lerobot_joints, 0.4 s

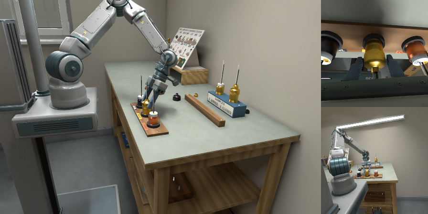R joints -38 45 -53 118 23 64 -45, 393 -54 71, -48 -12 -87, 24 -97 0, 53. Torso joints 550. Base. Camera 215 -931 432, 25 89 -39, 97 -26 2
{"j1.pos": -37.9, "j2.pos": 44.6, "j3.pos": -53.4, "j4.pos": 118.0, "j5.pos": 23.3, "j6.pos": 63.5, "j7.pos": -44.7, "grip.pos": 48, "t1.pos": 550.4, "forward.pos": 0.0, "left.pos": 0.0, "turn_left.pos": 0.0}

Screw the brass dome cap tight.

{"j1.pos": -42.6, "j2.pos": 43.3, "j3.pos": -52.8, "j4.pos": 120.7, "j5.pos": 17.1, "j6.pos": 56.2, "j7.pos": -53.9, "grip.pos": 29, "t1.pos": 550.0, "forward.pos": 0.0, "left.pos": 0.0, "turn_left.pos": 0.0}
